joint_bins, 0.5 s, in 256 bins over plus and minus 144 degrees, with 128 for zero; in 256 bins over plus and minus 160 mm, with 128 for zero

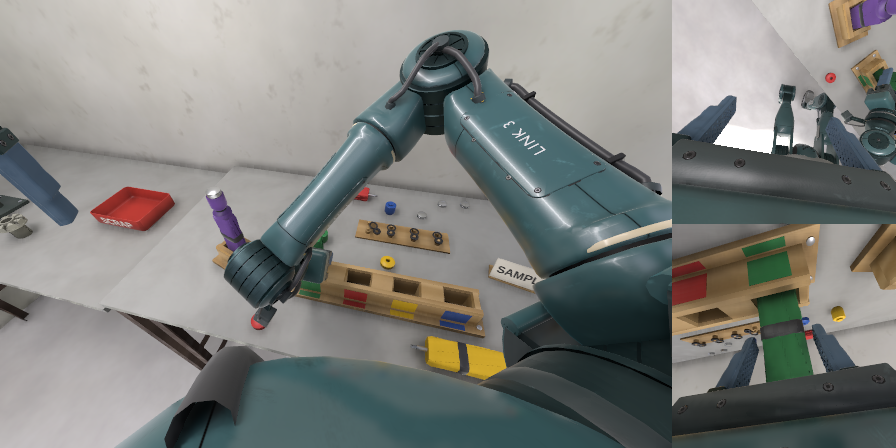R joints 105 8 -119 121 -115 98 149, 404 -89 117, 58 -40 -71, 57 82 0, 66. L joints 141 50 -110 112 126 -98 58, 358 212 349, 0 0 -100, 0 -100 0, 110. Torso joints 351. Base. Head -21 45. Camera 105 -29 502, 66 -25 -71, -36 -93 0

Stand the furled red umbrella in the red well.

131 127 132 130 133 130 130 154 128 128 128 128 128 128 128 255 129 128 128 128 128 128
